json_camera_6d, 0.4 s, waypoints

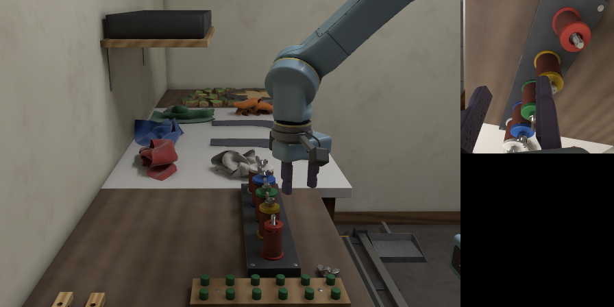R 105 58 808, 0 95 31, -84 17 -51, 48. Base. Camera 444, 0 -95 -32
{"arm": {"position": [0.105, 0.058, 0.808], "rotation": [0.540, 0.266, -0.799, -0.842, 0.166, -0.514], "gripper": 0.048}, "base": [0.000, 0.000, 0.000]}

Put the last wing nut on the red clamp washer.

{"arm": {"position": [0.134, 0.086, 0.789], "rotation": [0.969, 0.076, -0.234, -0.246, 0.310, -0.918], "gripper": 0.048}, "base": [0.000, 0.000, 0.000]}
